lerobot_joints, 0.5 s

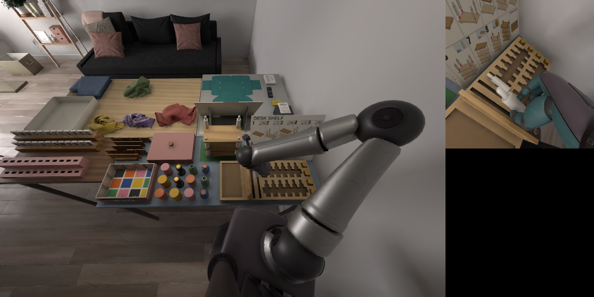R joints 12 51 63 129 96 -75 -10, 359 144 179, 3 17 -99, 48 -87 -13, 10, tips 15 29 124, 15 62 126, 6 45 62, -10 43 56, -22 42 51. Torso joints 796. Camera 6 181 868, 50 20 -84, 38 -92 0
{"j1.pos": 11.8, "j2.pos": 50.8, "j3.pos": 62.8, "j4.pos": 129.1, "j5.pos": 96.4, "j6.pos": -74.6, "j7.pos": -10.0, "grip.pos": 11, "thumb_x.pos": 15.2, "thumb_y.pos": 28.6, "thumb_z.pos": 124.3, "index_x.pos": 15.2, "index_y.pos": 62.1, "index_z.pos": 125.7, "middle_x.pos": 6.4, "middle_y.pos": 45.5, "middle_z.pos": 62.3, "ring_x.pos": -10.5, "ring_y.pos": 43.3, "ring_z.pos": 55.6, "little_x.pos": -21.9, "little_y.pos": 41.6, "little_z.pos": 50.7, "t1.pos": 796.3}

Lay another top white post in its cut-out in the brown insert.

{"j1.pos": 15.0, "j2.pos": 64.7, "j3.pos": 46.7, "j4.pos": 123.9, "j5.pos": 93.4, "j6.pos": -74.3, "j7.pos": -22.2, "grip.pos": 0, "thumb_x.pos": 16.4, "thumb_y.pos": 42.9, "thumb_z.pos": 120.0, "index_x.pos": 17.5, "index_y.pos": 47.2, "index_z.pos": 120.7, "middle_x.pos": 6.4, "middle_y.pos": 45.5, "middle_z.pos": 62.2, "ring_x.pos": -10.3, "ring_y.pos": 42.8, "ring_z.pos": 55.7, "little_x.pos": -21.3, "little_y.pos": 41.2, "little_z.pos": 51.0, "t1.pos": 796.9}
